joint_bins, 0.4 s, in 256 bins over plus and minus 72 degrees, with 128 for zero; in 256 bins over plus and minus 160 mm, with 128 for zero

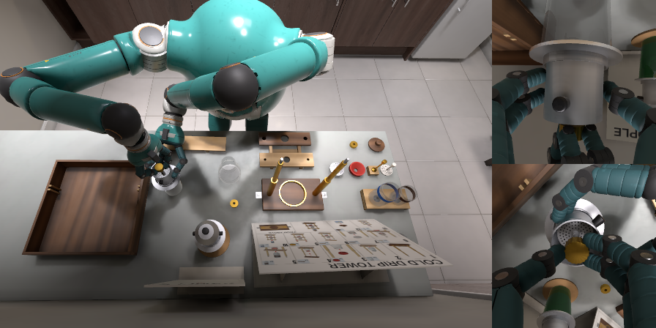R joints 104 77 -57 127 104 -97 -71, 398 -195 172, 0 -1 -100, -84 54 -1, 15, tips 0 -16 145, 12 17 146, -12 16 146. L joints 147 -2 -102 107 -124 90 -130, 391 -193 125, 86 -13 -49, 16 99 0, 52, tips 0 35 145, 12 -34 146, -12 -34 146. Torso joints 395. Base. Camera 655 71 812, -41 -1 -91, -7 100 2

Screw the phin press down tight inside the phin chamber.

134 131 122 129 130 131 208 1 128 129 128 128 127 128 128 127 128 129 128 129 128 128 128 128 75 128 128 128 128 128 128 128 128 128 126 128 128 128
